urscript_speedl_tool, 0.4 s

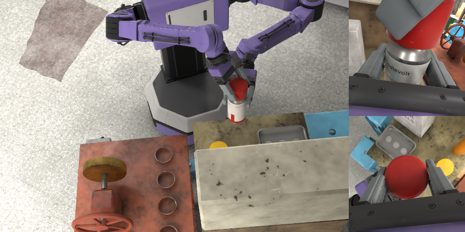R 96 1164 809, 44 83 -35, -63 0 -78, 65. L 91 1232 806, -25 9 -96, -97 0 25, 67. Camera 1462, -8 85 52, 100 10 0

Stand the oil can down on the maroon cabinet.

speedl(in_tool([0.046, -0.002, -0.071, 0.00, 0.00, 0.00]), a=5) # right
rq_move(106) # right
speedl(in_tool([0.000, 0.000, 0.000, 0.00, 0.00, 0.00]), a=5) # left
rq_move(98) # left
